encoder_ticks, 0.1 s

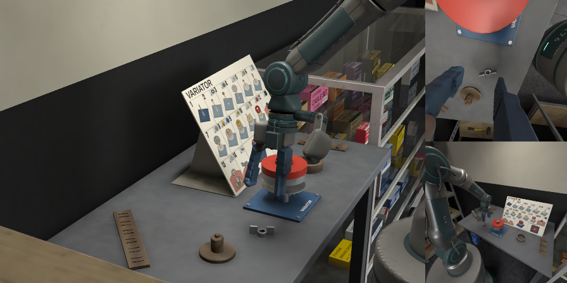R joints -20 6 131 16 46 -92, 355 171 109, -9 18 -98, -98 -19 5, 61. Torso joints 92. Base. Camera -420 1112 719, 67 -64 -38, -70 -72 -1
1819,2114,3535,2230,2569,1000,61,92,0,0,2048

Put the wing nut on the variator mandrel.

1754,2138,3549,2151,2518,968,61,92,0,0,2048
